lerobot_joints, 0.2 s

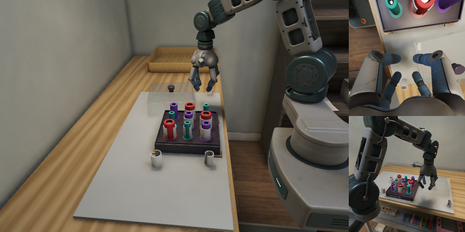R joints 90 -55 20 103 -1 57 17, 373 -389 136, 1 0 -100, 61 -79 0, 46, tips 0 -32 157, 33 0 158, 0 32 157, -33 0 157. Torso joints 579. Base. Camera 370 536 552, 12 -84 -52, -99 -12 -4
{"j1.pos": 90.4, "j2.pos": -54.7, "j3.pos": 20.4, "j4.pos": 102.7, "j5.pos": -0.5, "j6.pos": 56.7, "j7.pos": 17.1, "grip.pos": 29, "thumb_x.pos": 0.0, "thumb_y.pos": -32.5, "thumb_z.pos": 157.4, "index_x.pos": 32.6, "index_y.pos": 0.0, "index_z.pos": 157.6, "middle_x.pos": 0.0, "middle_y.pos": 32.3, "middle_z.pos": 157.4, "ring_x.pos": -32.8, "ring_y.pos": 0.0, "ring_z.pos": 157.0, "t1.pos": 578.7, "forward.pos": 0.0, "left.pos": 0.0, "turn_left.pos": 0.0}

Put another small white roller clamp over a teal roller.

{"j1.pos": 92.2, "j2.pos": -50.2, "j3.pos": 26.9, "j4.pos": 95.6, "j5.pos": 0.0, "j6.pos": 56.9, "j7.pos": 11.8, "grip.pos": 29, "thumb_x.pos": 0.0, "thumb_y.pos": -32.6, "thumb_z.pos": 157.4, "index_x.pos": 32.7, "index_y.pos": 0.0, "index_z.pos": 157.9, "middle_x.pos": 0.0, "middle_y.pos": 32.5, "middle_z.pos": 157.4, "ring_x.pos": -32.7, "ring_y.pos": 0.0, "ring_z.pos": 157.0, "t1.pos": 577.6, "forward.pos": 0.0, "left.pos": 0.0, "turn_left.pos": 0.0}
